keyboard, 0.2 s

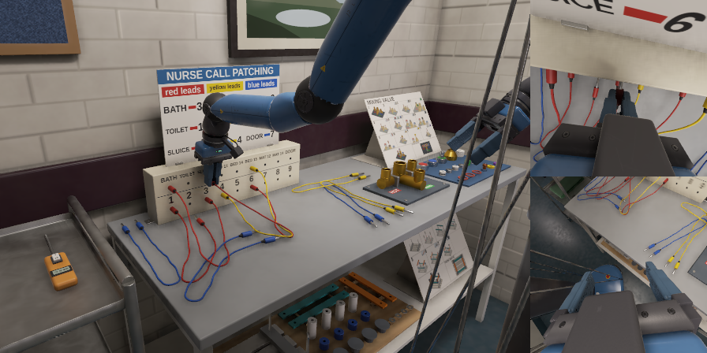R 444 227 788, -68 73 4, 5 0 100, 94. L -155 376 992, -14 97 19, 79 0 61, 13. Base. Camera 1269, 0 35 94, 100 0 0

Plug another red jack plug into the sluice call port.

L> a7 w9 x13
